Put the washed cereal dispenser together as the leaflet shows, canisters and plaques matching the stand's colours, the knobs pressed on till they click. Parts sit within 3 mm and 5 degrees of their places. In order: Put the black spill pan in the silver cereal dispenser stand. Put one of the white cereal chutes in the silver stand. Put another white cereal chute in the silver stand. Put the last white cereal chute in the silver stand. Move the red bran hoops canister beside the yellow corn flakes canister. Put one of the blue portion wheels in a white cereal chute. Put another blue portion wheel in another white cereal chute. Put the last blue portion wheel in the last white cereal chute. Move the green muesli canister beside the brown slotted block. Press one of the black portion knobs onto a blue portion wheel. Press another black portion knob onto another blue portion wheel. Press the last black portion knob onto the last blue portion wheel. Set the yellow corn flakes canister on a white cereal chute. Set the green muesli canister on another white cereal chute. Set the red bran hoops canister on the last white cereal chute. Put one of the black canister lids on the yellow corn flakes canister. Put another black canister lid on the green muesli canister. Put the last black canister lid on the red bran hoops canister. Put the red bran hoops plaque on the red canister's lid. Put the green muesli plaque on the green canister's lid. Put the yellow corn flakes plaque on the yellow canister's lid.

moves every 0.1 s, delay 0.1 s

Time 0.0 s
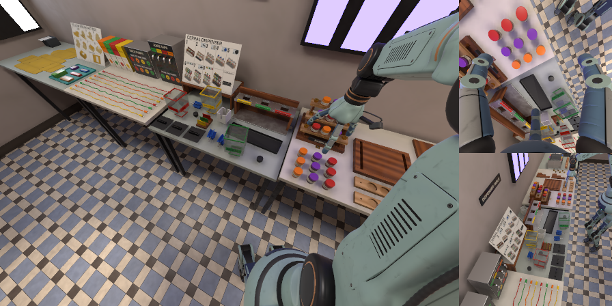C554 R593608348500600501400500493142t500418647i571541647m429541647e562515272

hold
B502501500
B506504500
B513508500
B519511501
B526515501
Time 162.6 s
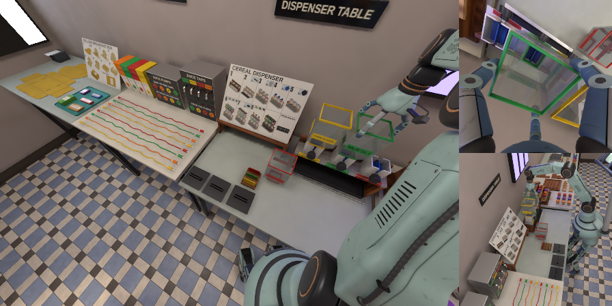C554 R632603353501600501412500547122t500432648i560534647m439535647e580525284

hold
R500501500
Rt500504501i486496502m515495502
R500500500t500501500i495499501m505498501
R500499500t500499500i501501500m499501500
Rt500497500i503502500m497502500
R500499500t500495500i504503500m496502500
Rt500489500i509506500m491505500
Rt500491499i507504500m494504500
Rm497502500
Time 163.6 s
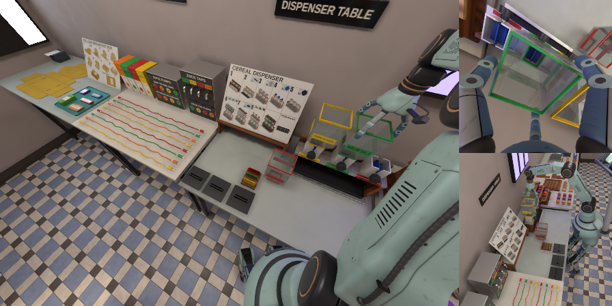C554 R632603353501600501412500547142t500422648i569540647m431540646e580525284

R500493500
R499484500
R495478500t500499500
R488475499
R470481498
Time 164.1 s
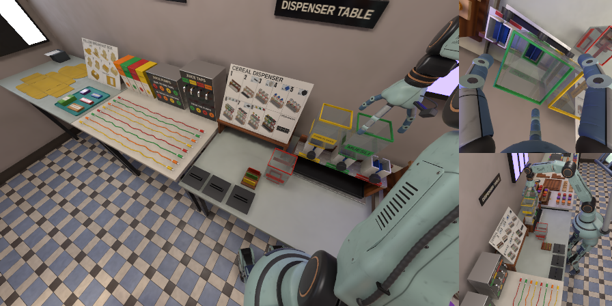C554 R630595353501600501412500547142t500419647i570541647m429541646e579524282

R452491497
R440496496
R436499495499500501500
R434502495
R436505496
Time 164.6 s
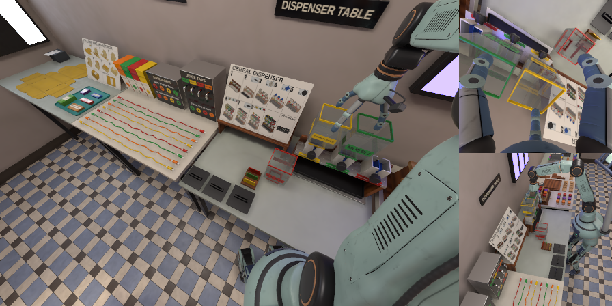C554 R601592351501600501412501547142t500419647i570541647m429541646e565516273

R438513496
R441524496
R449537497
R458548497
R470556498
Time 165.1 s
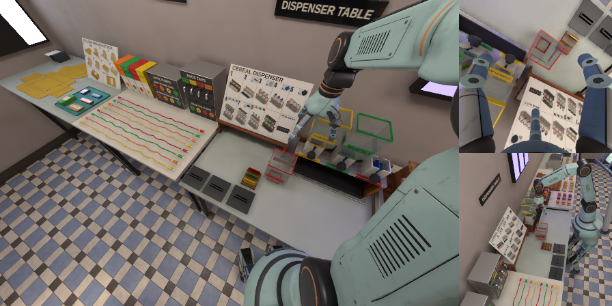C554 R569605348501600501412501547142t500419647i570541647m429541646e556513267

R478562499499500501500
R487559499
R493556499
R497543499
R499528500
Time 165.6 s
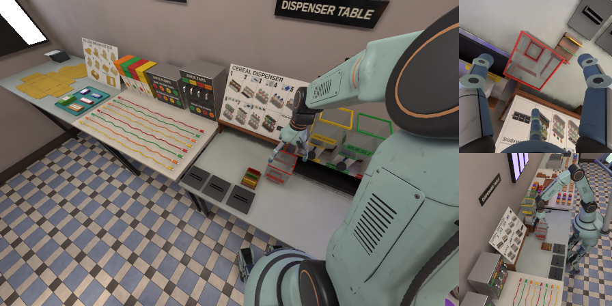C554 R560637348500600499412501547142t500419647i570541647m429541646e555518280

R500513500
hold
hold
R501504500
R501510500501500500500
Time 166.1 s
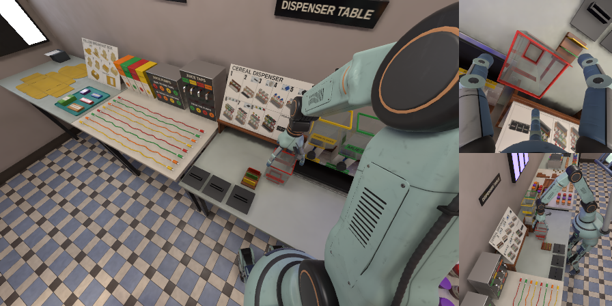C554 R560642348500600500412500547142t500419647i570541647m429541646e555521284

R500515501
R500518501501501501500
R500516500
R500511499
R500506500
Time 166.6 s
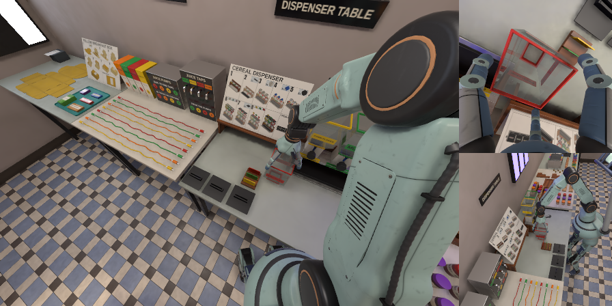C554 R560650348499600501412499548142t500419647i570541647m429541646e556523288

hold
hold
hold
R500500500500500499500t500505500i495498500m505497500
R500501500
Rt500504500i496498500m504497500
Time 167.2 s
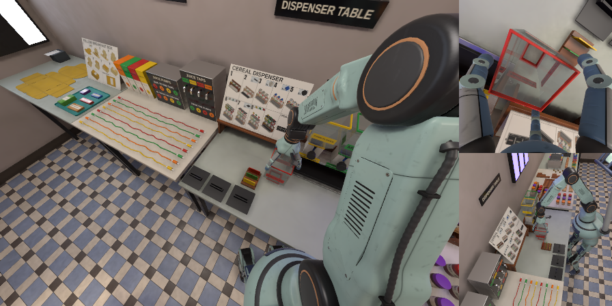C554 R560651348500600501412500548142t500420647i569540647m431540647e556524290

R500502500t500503500i496498500m504498500
Rt500503500i496497500m504498500
R500501500t500503500m504498500
R500501500t500503500i497498500m504498500
Rt500503500i501500500m499500500
